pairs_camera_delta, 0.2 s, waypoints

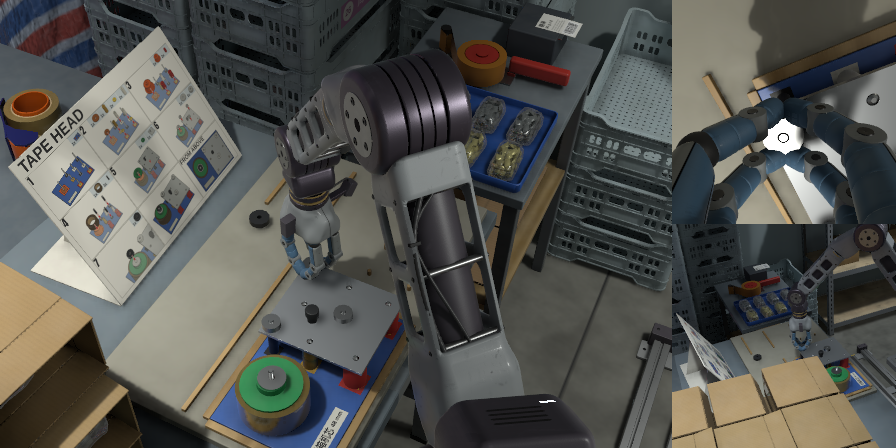R -39 64 1415, 0 69 72, 67 53 -51, 0, tips 19 -6 146, 18 6 147, -18 5 147, -18 -4 146. Base. Camera 1169, 0 -69 -72

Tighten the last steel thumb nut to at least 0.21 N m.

position x=+0 y=+0 z=+0 rotation rx=+0.5 ry=-1.0 rz=-1.1 thumb thumb_x=-1 thumb_y=+6 thumb_z=-3 index index_x=+0 index_y=-10 index_z=-5 middle middle_x=+0 middle_y=-10 middle_z=-5 ring ring_x=+0 ring_y=+8 ring_z=-5 | base forward=+0 left=+0 turn_left=+0.0
